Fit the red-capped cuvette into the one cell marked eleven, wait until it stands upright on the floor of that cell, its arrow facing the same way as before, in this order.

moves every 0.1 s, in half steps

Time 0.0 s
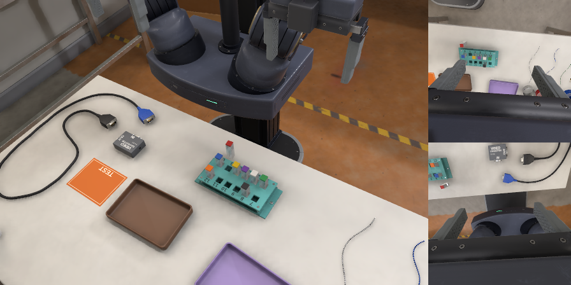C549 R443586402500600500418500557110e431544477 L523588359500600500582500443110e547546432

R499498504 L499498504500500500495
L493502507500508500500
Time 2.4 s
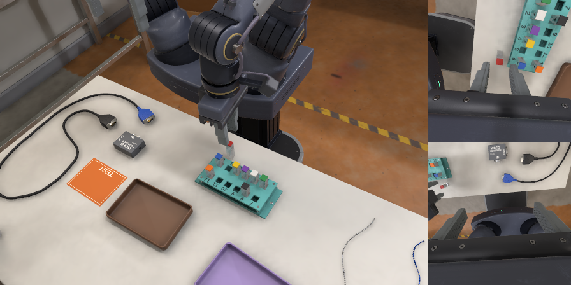C549 R443586402500600500418500557110e431544477 L489639371500600500452500412032e541546420

L500504502498508500500
hold
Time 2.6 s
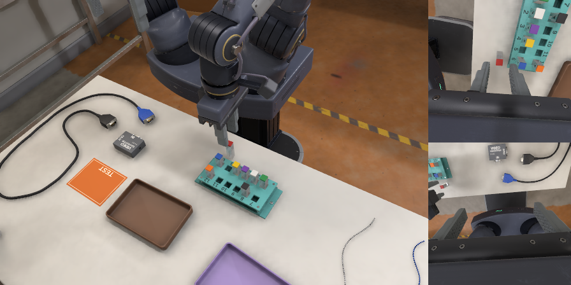C549 R443586402500600500418500557110e431544477 L489639371500600500450500413032e541546420

hold
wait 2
L499496504
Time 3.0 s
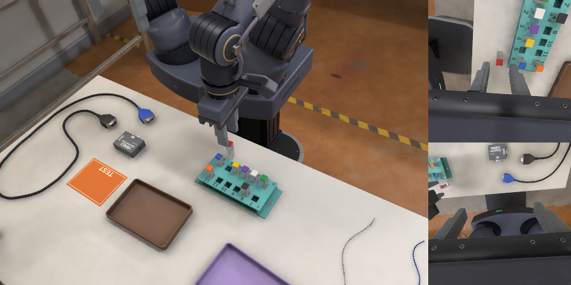C549 R443586402500600500418500557110e431544477 L489639371500600500451500413032e541546420

hold
hold
hold
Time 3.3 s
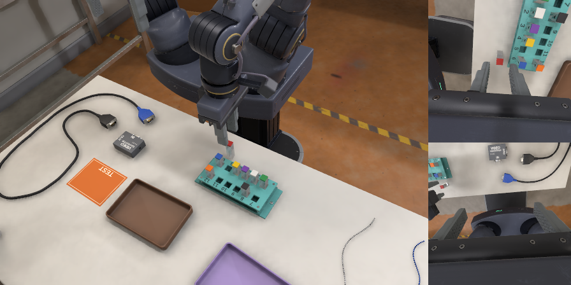C549 R443586402500600500418500557110e431544477 L489639371500600500451500413032e541546420

L502512502
L502528502500502500500
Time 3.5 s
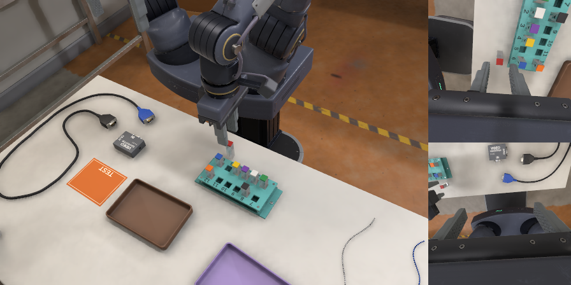C549 R443586402500600500418500557110e431544477 L489639371500600500451500413032e541546420

L502538502
L502540502
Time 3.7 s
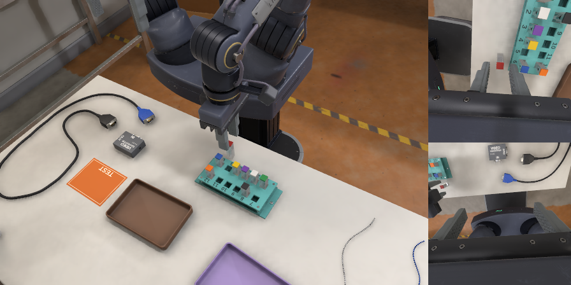C549 R443586402500600500418500557110e431544477 L489643371500600500450500413032e540547418

L502532502
L500518502
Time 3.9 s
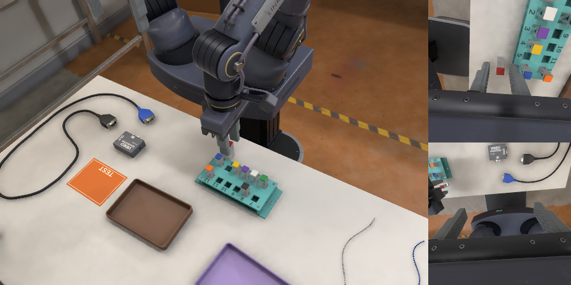C549 R443586402500600500418500557110e431544477 L489647371500600500450500413032e539547416

L500508502
hold
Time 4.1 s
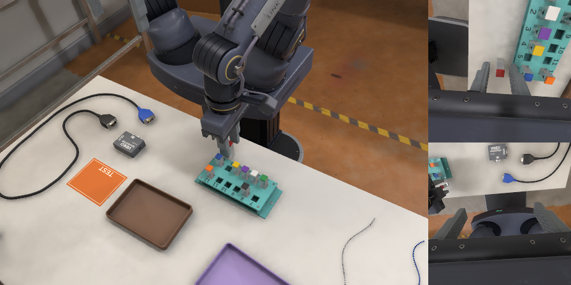C549 R443586402500600500418500557110e431544477 L489649371500600500450500413032e538547416

hold
L500498502500500500468
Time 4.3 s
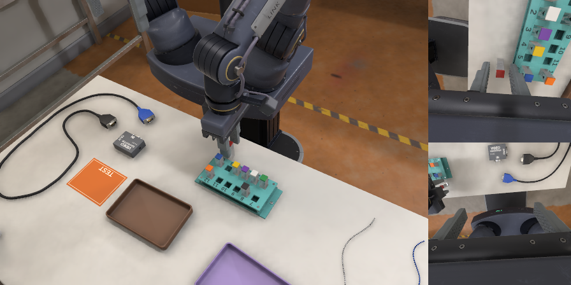C549 R443586402500600500418500557110e431544477 L489649371500600500450500413032e538547416

hold
hold
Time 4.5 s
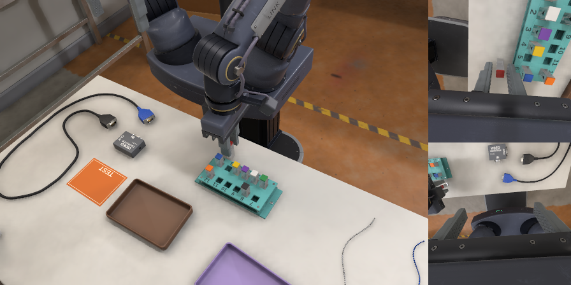C549 R443586402500600500418500557110e431544477 L489649371500600500450500413017e538547416

hold
hold
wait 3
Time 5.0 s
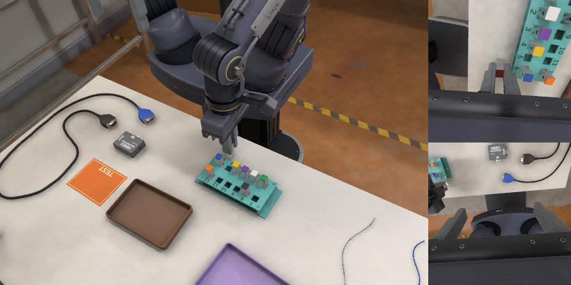C549 R443586402500600500418500557110e431544477 L489649371500600500450500413012e538547416

L500478502
L498456500
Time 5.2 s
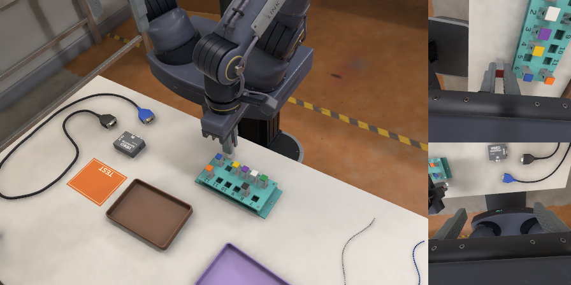C549 R443586402500600500418500557110e431544477 L489647371500600500450500413012e539547416

L495438493500504500500
L493432480
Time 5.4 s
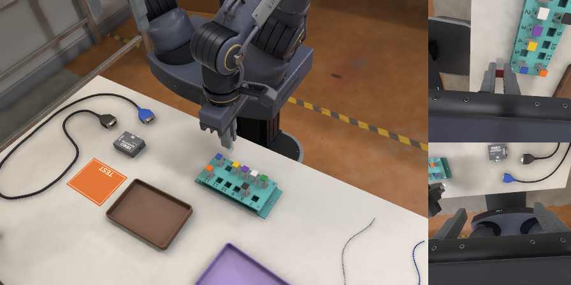C549 R443586402500600500418500557110e431544477 L489641371500600500449500414012e540547418

L487440461500506500500
L481458448500506498500
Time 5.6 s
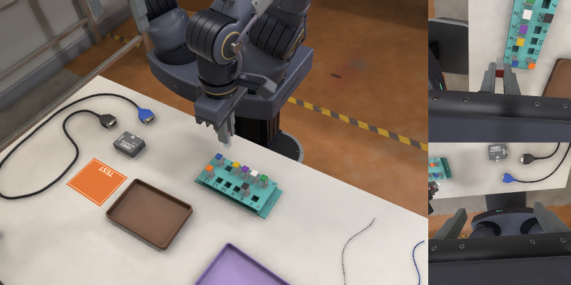C549 R443586402500600500418500557110e431544477 L488634367500600500448500415012e540547418

L478480441
L480496443500504500500
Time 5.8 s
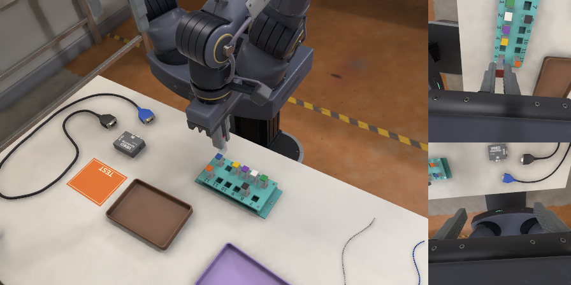C549 R443586402500600500418500557110e431544477 L486632360501600501446501416012e537548413

L484516454
L490528468498504500500
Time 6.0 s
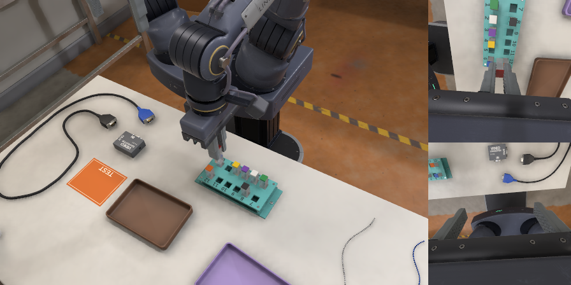C549 R443586402500600500418500557110e431544477 L484633355500600501445501416012e534549409

L493534484498504500500
L497534495
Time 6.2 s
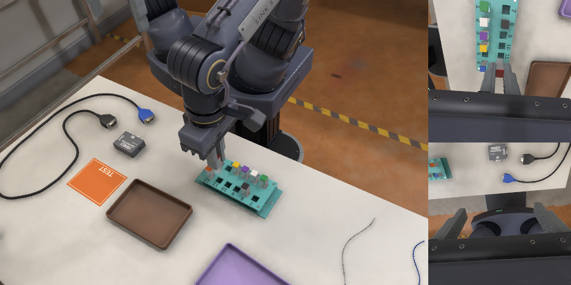C549 R443586402500600500418500557110e431544477 L483637353501600501444501417012e532550406

L500528502
L502520502
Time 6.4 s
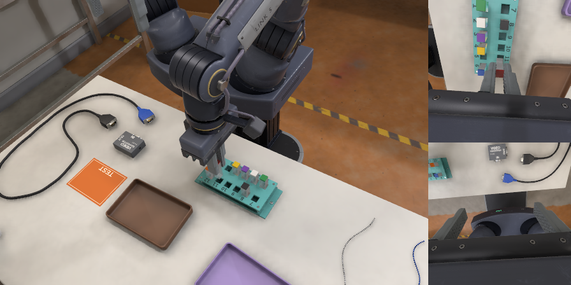C549 R443586402500600500418500557110e431544477 L483640353500600500443501418012e532551405

L500508502
L500502502500502500500
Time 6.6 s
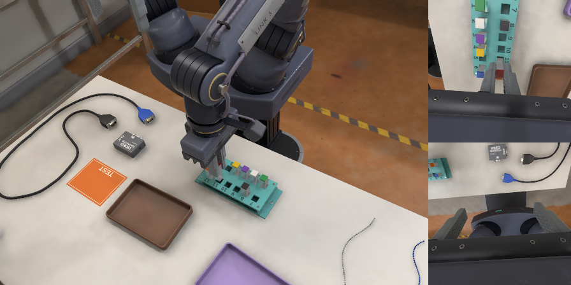C549 R443586402500600500418500557110e431544477 L483642353500600500444500417012e532551405

hold
hold
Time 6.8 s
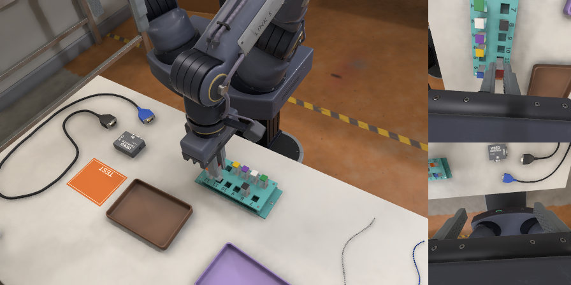C549 R443586402500600500418500557110e431544477 L483642352500600500443501418012e531551405

hold
L500502502
L500504500
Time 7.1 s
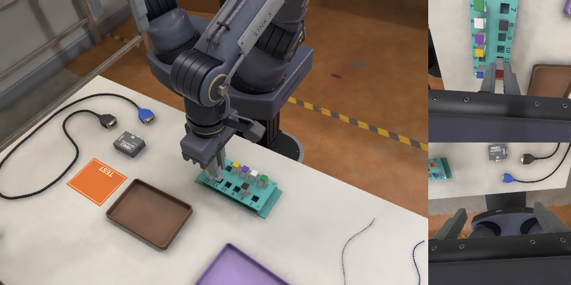C549 R443586402500600500418500557110e431544477 L483642352500600500443501418012e531551405

L502506500
L500504502
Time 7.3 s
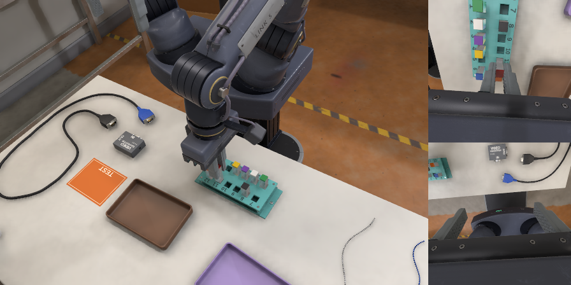C549 R443586402500600500418500557110e431544477 L483643352500600500443501418012e531551404

L499504504
L499504504
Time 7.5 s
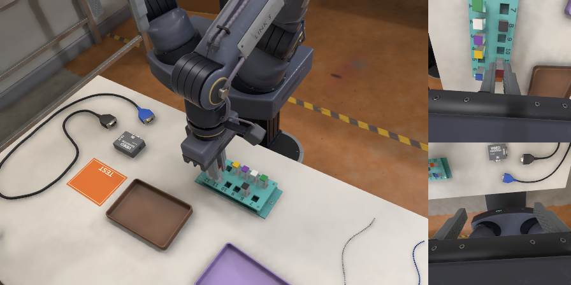C549 R443586402500600500418500557110e431544477 L483643352500600500443500418012e531551404

L500506502
L500508502
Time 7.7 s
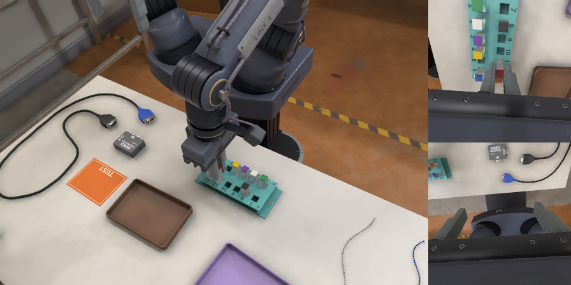C549 R443586402500600500418500557110e431544477 L483644352500600500443500418012e531551404

L500510502
L502510502
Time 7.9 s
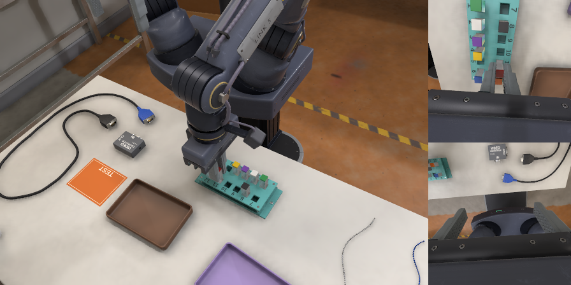C549 R443586402500600500418500557110e431544477 L483646352500600500443501418012e531551403

L500510502
L499510504
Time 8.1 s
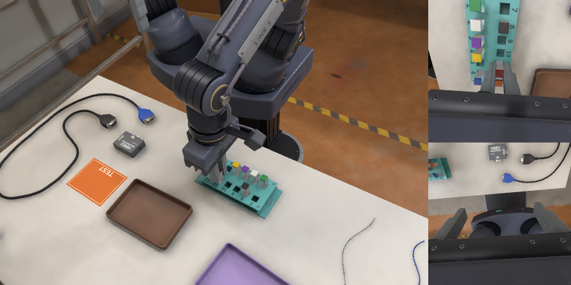C549 R443586402500600500418500557110e431544477 L483647352500600500443501418012e531552403

L499508504
hold
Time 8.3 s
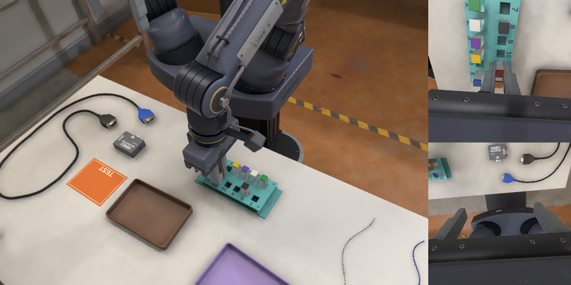C549 R443586402500600500418500557110e431544477 L483648352500600500443500418012e530552403

hold
L500500502500500500514
L500496502500500500509
L500482502
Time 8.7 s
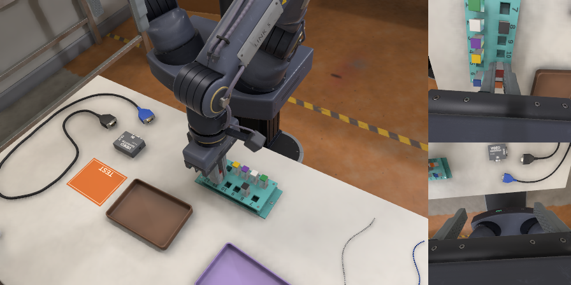C549 R443586402500600500418500557110e431544477 L483648352500600500443500418012e530552403

L500464502500500500526
L499438504
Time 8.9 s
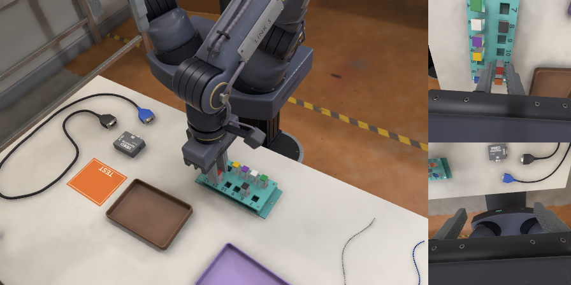C549 R443586402500600500418500557110e431544477 L483644352500600500443500418021e531551404

L500418502500500500540
L500406502500500500540
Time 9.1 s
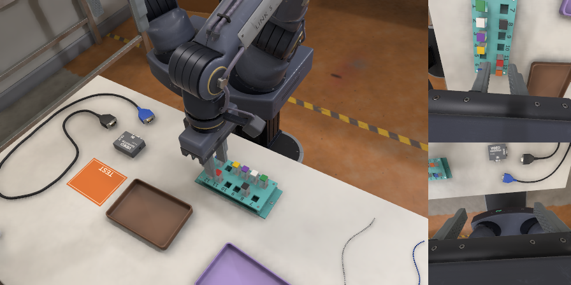C549 R443586402500600500418500557110e431544477 L483636352500600500443500418036e532550407

L500410502500500500535
L499428504
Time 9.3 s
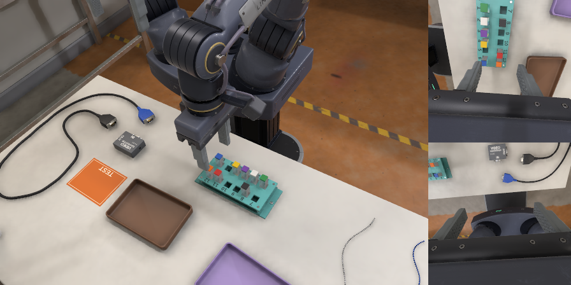C549 R443586402500600500418500557110e431544477 L483627352500600500443500418065e534549409

L502448502
L500474502
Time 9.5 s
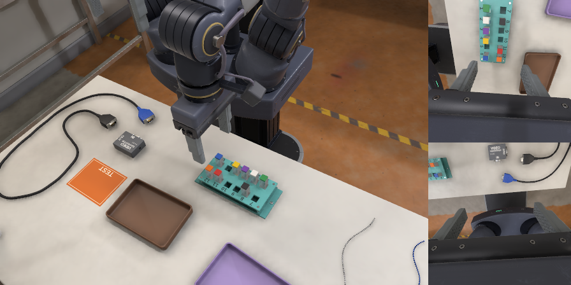C549 R443586402500600500418500557110e431544477 L483621352500600500443500418071e534549410

L500490502
hold
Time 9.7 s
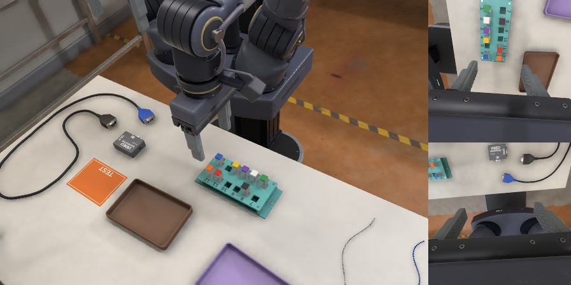C549 R443586402500600500418500557110e431544477 L483620352500600500443500418071e534549410

hold
hold
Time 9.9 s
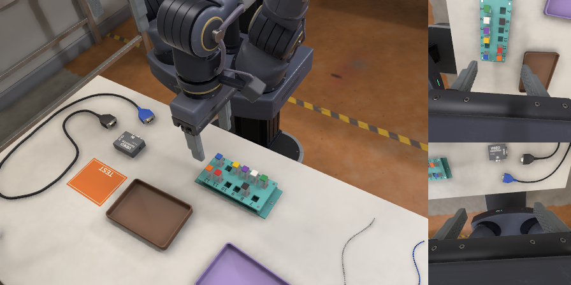C549 R443586402500600500418500557110e431544477 L483620352500600500443500418071e534549410

hold
hold
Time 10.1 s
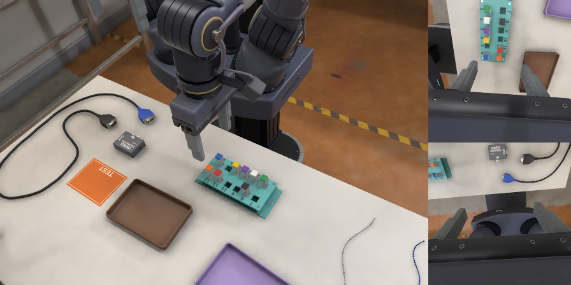C549 R443586402500600500418500557110e431544477 L483620352500600500443500418071e534549410

hold
hold
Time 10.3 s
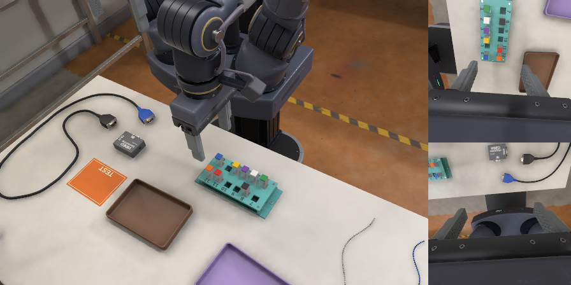C549 R443586402500600500418500557110e431544477 L483620352500600500443500418071e534549410

hold
hold
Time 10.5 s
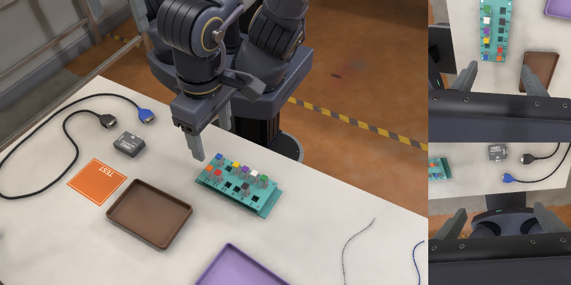C549 R443586402500600500418500557110e431544477 L483620352500600500443500418071e534549410

hold
hold
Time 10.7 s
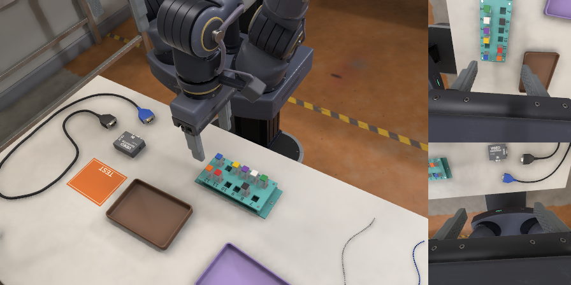C549 R443586402500600500418500557110e431544477 L483620352500600500443500418071e534549410

hold
hold
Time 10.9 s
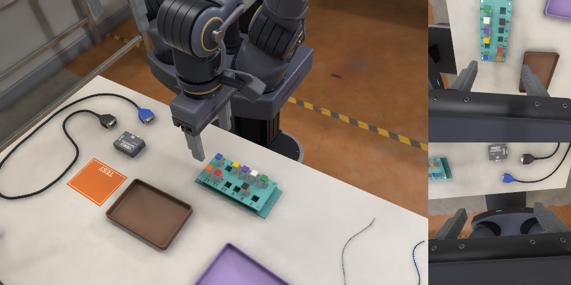C549 R443586402500600500418500557110e431544477 L483620352500600500443500418071e534549410

done
